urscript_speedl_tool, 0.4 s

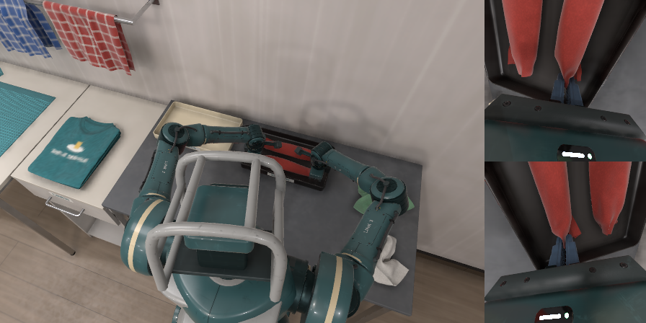R 265 1099 671, 8 98 20, 31 -21 93, 5. L 34 1097 751, 7 98 20, -30 21 -93, 7. Base. Camera 1122, -2 83 56, 100 3 0

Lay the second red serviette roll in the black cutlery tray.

speedl(in_tool([0.000, -0.001, 0.003, 0.00, 0.00, 0.00]), a=5) # right
rq_move(211) # right
speedl(in_tool([0.000, 0.001, 0.002, 0.00, 0.00, 0.00]), a=5) # left
rq_move(233) # left
set_base([0.000, 0.000, 0.000])
